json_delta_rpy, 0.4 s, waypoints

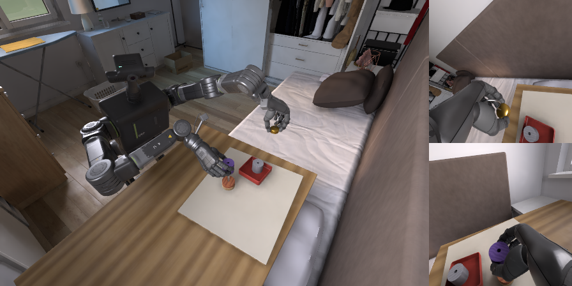R 624 57 144, 42 60 -69, 84 -54 5, 40, tips 14 18 124, 21 73 126, 4 74 125, -12 70 121, -28 70 109. L 706 224 268, 0 0 -100, -61 -80 0, 26, tips 15 -25 124, 21 -66 125, 4 -66 125, -12 -61 122, -28 -63 109. Base. Camera 995 -364 779, -53 51 -68, 72 70 -4

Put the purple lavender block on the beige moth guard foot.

{"right": {"position": {"x": 2.3, "y": 0.5, "z": -5.5}, "rotation": {"roll": -0.1, "pitch": 0.5, "yaw": 0.0}, "grip": 0.27, "thumb": {"thumb_x": 1.5, "thumb_y": 14.9, "thumb_z": -2.9}, "index": {"index_x": -0.2, "index_y": -8.8, "index_z": -2.1}, "middle": {"middle_x": 0.2, "middle_y": -5.1, "middle_z": -1.2}, "ring": {"ring_x": 0.2, "ring_y": -0.9, "ring_z": -0.2}, "little": {"little_x": 0.1, "little_y": -0.2, "little_z": 0.0}}, "left": {"position": {"x": 0.1, "y": 0.0, "z": 0.1}, "grip": 0.12, "thumb": {"thumb_x": 1.5, "thumb_y": -17.1, "thumb_z": -4.1}, "index": {"index_x": -1.2, "index_y": 12.4, "index_z": -3.6}, "middle": {"middle_x": 0.3, "middle_y": 4.2, "middle_z": -1.3}, "ring": {"ring_x": 0.0, "ring_y": 0.1, "ring_z": 0.0}, "little": {"little_x": 0.1, "little_y": 0.0, "little_z": 0.0}}}
